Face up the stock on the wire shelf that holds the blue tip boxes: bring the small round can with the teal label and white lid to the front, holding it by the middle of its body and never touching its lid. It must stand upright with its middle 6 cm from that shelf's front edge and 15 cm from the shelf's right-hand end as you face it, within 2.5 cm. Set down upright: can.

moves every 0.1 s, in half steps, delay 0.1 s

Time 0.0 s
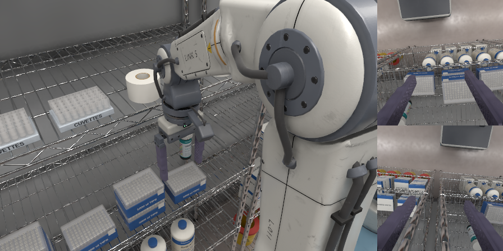C538 R578602401500600500418500442080e604518335 L497611351500600500418500442080e525519290

hold
R500502500 L500502500
R500512500e500512500 L500510500e500512500
R500524500e500524500 L500524500e500524500
R500538500e500540500 L500538500e500540500
R500550500e500548500 L500550500e500548500
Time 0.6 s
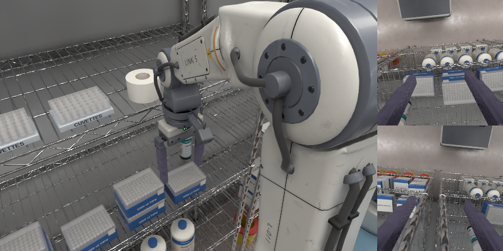C538 R578604401500600500418500442080e604520335 L497614351500600500418500442080e525520290

R500562500e498552502 L500562500e498554504
R500564500e498554502 L500564500e498554504
R500560500e500554502 L500560500e498554502
R500554500e500554500 L500554500e500554500
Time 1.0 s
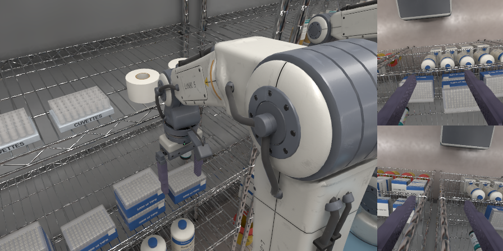C538 R578614401500600500418500442080e604528336 L497623351500600500418500442080e524528290

R500554500e500554500 L500554500e500554500
R500554500e500554500 L500554500e500554500
R500552500e500554500 L500552500e500554500
R500552500e500554500 L500554500e500554500
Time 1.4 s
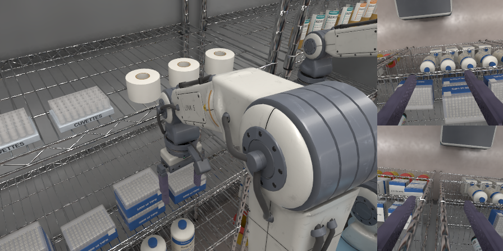C538 R578623401500600500418500442080e604537336 L497633351500600500418500442080e524537290

R500554500e500554500 L500554500e500554500
R500554500e500554500 L500556500e500554500
R500554500e500554500 L500554500e500554500
R500554500e500554500 L500552500e500554500
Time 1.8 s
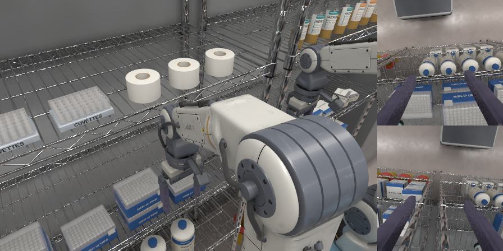C538 R578632401500600500418500442080e604546336 L497642351500600500418500442080e524546290

R500552500e500554498 L500550500e502554498
R500554500e500554500 L500552500e500554498
R500552500e500554500 L500554500e500554500
R500552500e500554498 L500554500e500554500
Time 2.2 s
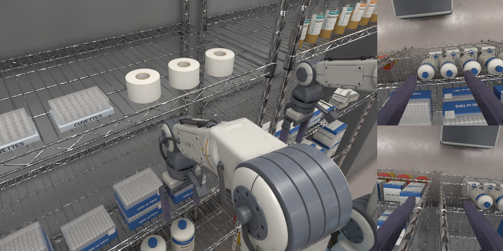C538 R578641401500600500418500442080e604555336 L497650351500600500418500442080e524555290

R500548500e502554498 L500550500e502554498
R500542498e502554496 L500542500e503554494
R500530498e502542496 L500528500e503542494
hold
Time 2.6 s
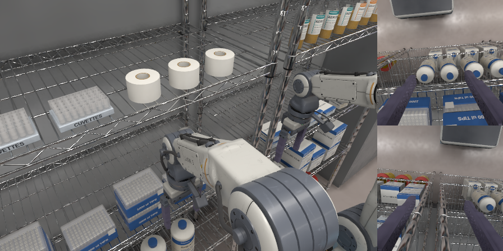C538 R578649401500600500418500442080e604564335 L496658351500600500418500442080e524564290

R500506500
hold
hold
L515492525509498507500
L530480551518498514500
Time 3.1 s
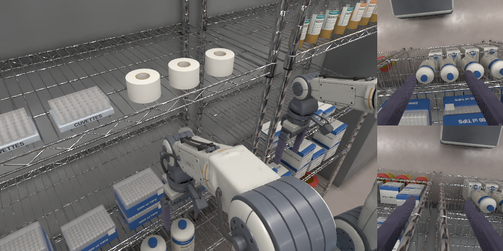C538 R578650401500600500418500442080e604567335 L497659351500600500418500442080e525567290

L543468584528498521500
L546460608533496525500
L544458624537496528500
L539460635539496528500
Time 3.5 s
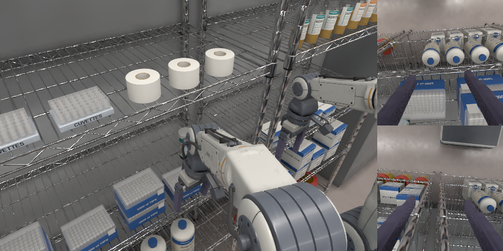C538 R578650401500600500418500442080e604567335 L503654365488598515419499441080e526567288

L531464641539496528500
L524466646539496528500
L514470649539496530500
L506474650541496530500
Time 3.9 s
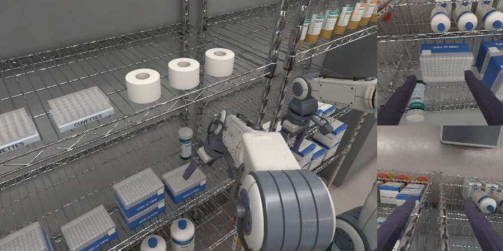C538 R578650401500600500418500442080e604567335 L508648388471589534421498438080e528568295

L498480651541496530500
L492484646539496528500
L486490630535496524500
L485494606528496521500
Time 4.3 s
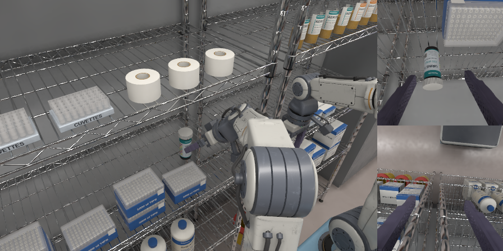C538 R578650401500600500418500442080e604567335 L507645413456574552423499436080e530571309

L487498568520498514500
hold
hold
hold
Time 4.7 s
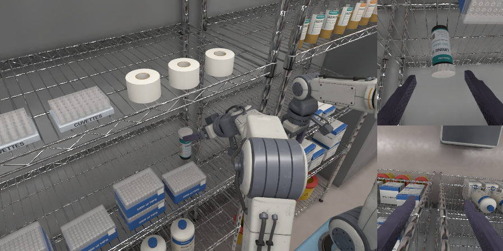C538 R578650401500600500418500442080e604567335 L506644424450564558424500435080e531576319

hold
L498500500
hold
L492516505
L479546514
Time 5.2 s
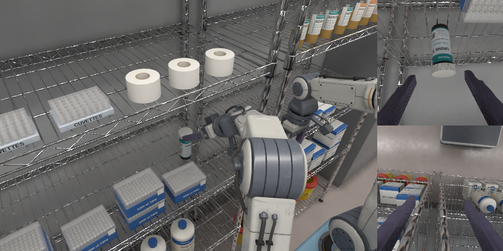C538 R578650401500600500418500442080e604567335 L506644424450564559424500435080e531576319

L469578526
L462602536
L462604538
L464590538
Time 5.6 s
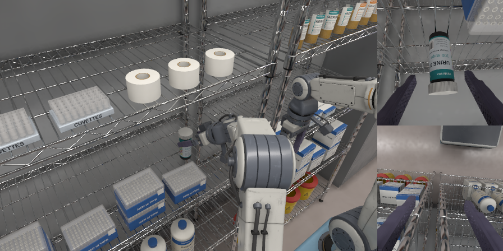C538 R578650401500600500418500442080e604567335 L501657428450564558424500435080e530579326

L471566531
L477544525
L486526516
L491512509
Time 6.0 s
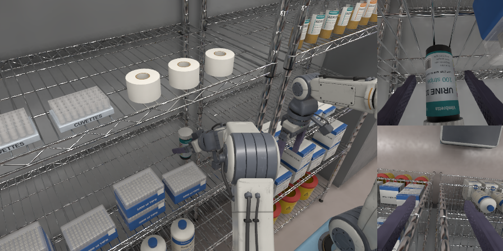C538 R578650401500600500418500442080e604567335 L496668434450564558424500435080e528586335

L496504504
hold
L500500500500500500460
L500500500500500500460
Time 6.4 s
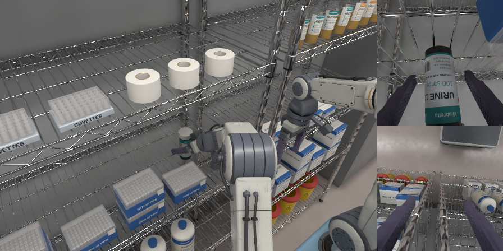C538 R578650401500600500418500442080e604567335 L495669434450564559424500435080e527587336

L500500500500500500471
hold
L500494500
L500484500500500500495
L500474500
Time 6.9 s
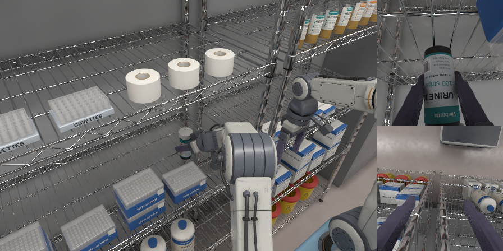C538 R578650401500600500418500442080e604567335 L495669434450564559424500435042e527587336

L500468500
L500472500
hold
hold
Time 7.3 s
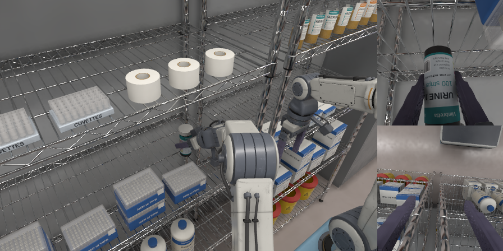C538 R578650401500600500418500442080e604567335 L495665434450564559424500435042e527586334

hold
hold
L517496486
L535494472500498500500
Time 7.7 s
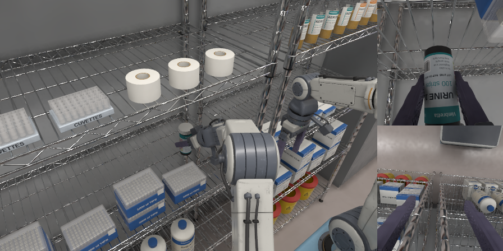C538 R578650401500600500418500442080e604567335 L495664434450564559424500435042e527585334

L557494454
L570496440
L575500429500498500500
L572502424
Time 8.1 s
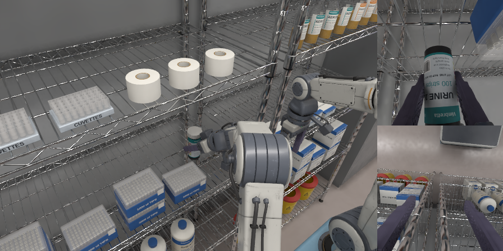C538 R578650401500600500418500442080e604567335 L504663427450564558424500435042e531582330

L563510429
L550516438500498500500
L531524456
L517530474498498500500
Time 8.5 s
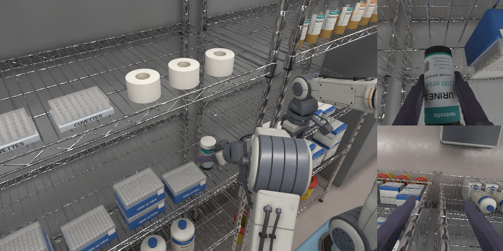C538 R578650401500600500418500442080e604567335 L514665416449564558425500434042e536578323

L509526487
L504520496
L502512498
hold
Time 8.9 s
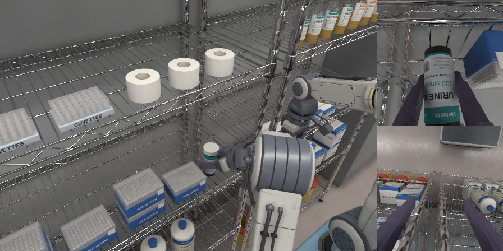C538 R578650401500600500418500442080e604567335 L516669413449564557425500433042e537578323

hold
hold
L500502500500500500515
hold
hold
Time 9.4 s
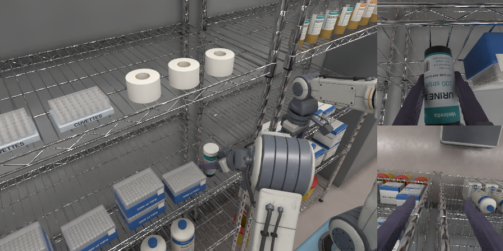C538 R578650401500600500418500442080e604567335 L516669413449564557425500433042e537579324

hold
L502496498
L512482485
L527466469
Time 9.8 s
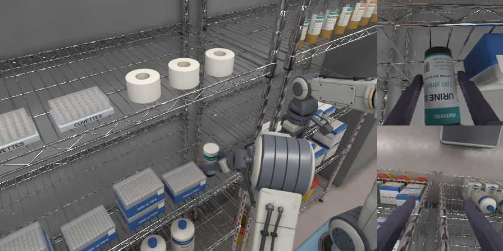C538 R578650401500600500418500442080e604567335 L516669413449564557425500433057e537579324

L545444449
L559426435
L568416424
L570414420500500500523
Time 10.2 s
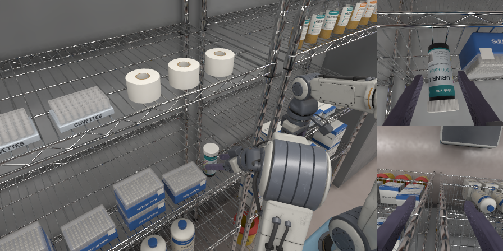C538 R578650401500600500418500442080e604567335 L524659405449564558425500434057e538574315

L562422427
L552436440
L534460462
L518480480
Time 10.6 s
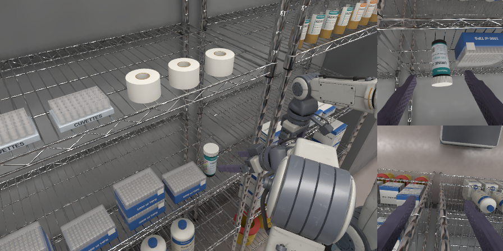C538 R578650401500600500418500442080e604567335 L534647393449564558425500434080e538570301

hold
hold
hold
hold
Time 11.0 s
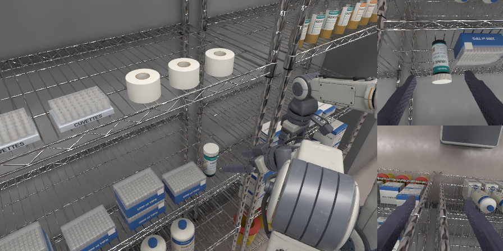C538 R578650401500600500418500442080e604567335 L535646392449564558425500433080e537569299

hold
hold
hold
hold
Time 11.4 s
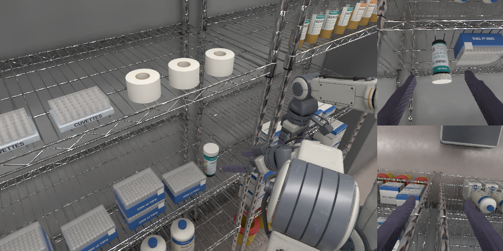C538 R578650401500600500418500442080e604567335 L535646392449564558425500433080e537569299

hold
hold
hold
hold
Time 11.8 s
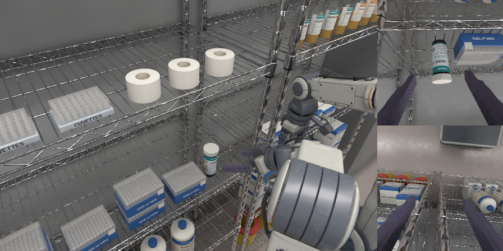C538 R578650401500600500418500442080e604567335 L535646392449564558425500433080e537569299

done
